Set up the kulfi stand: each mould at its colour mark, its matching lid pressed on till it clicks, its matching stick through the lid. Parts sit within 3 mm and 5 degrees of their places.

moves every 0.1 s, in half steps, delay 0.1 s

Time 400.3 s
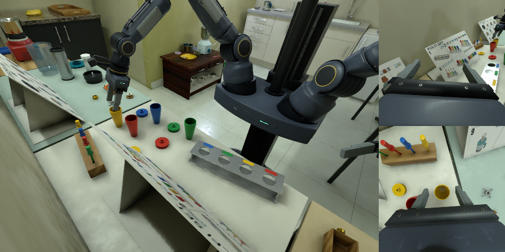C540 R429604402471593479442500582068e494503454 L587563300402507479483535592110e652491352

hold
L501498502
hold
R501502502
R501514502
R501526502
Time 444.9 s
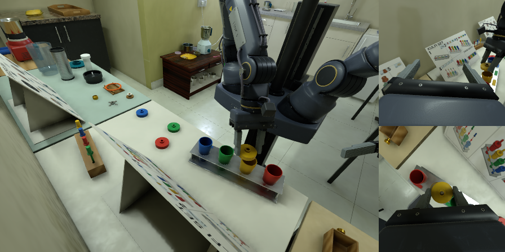C540 R552600339506593465401500485054e530494417 L588563300402507479483535592110e652491352

R507498502
hold
hold
R498512504500500503500
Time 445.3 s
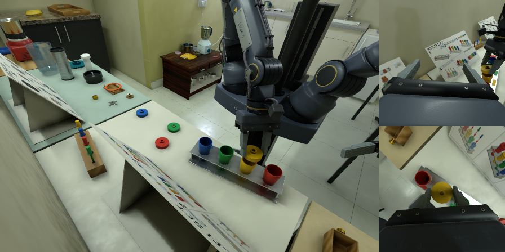C540 R553600339506593465401501484054e530494416 L588563300402507479483535592110e652491352

R498526504
R498530504500500503500
R500526503
R500524503
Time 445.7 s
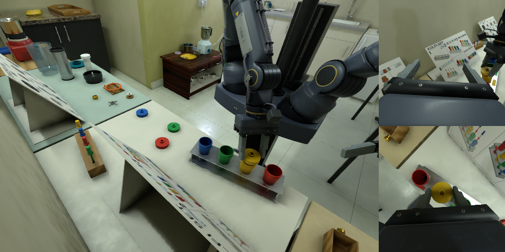C540 R553605339505593465401499484054e532496413 L588563300402507479483535592110e652491352

R500522503
R500520503
R500516503
R499518506
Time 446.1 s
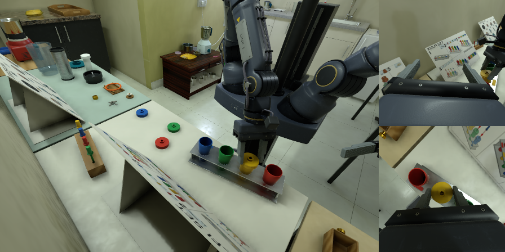C540 R553608339505593464401499484054e533497411 L588563300402507479483535592110e652491352

R498516504
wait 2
R498508504503500500510
R498502504503500500512
R498500504
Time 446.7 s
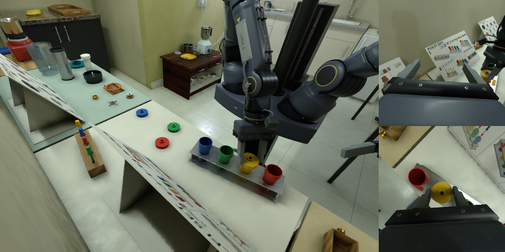C540 R553608339505593464401499484054e533497411 L588563300402507479483535592110e652491352

hold
hold
R500494503
R499478506
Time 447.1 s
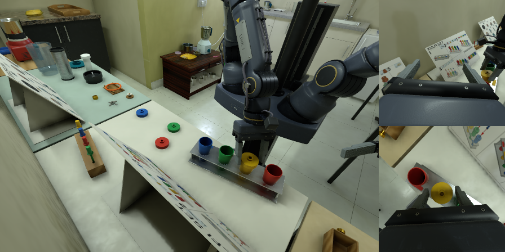C540 R553609339505593465401499484066e533497411 L588563300402507479483535592110e652491352

R494462509498502501509
R479460526500508500500
R464468545500514500500
R445478564500520500500
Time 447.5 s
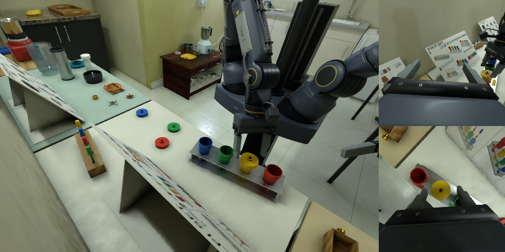C540 R551603342503593465401498487075e532493416 L588563300402507479483535592110e652491352

R435490577502526499500
R429502581502530499500
R426510581502532499500e489484548
R428516577503532500500
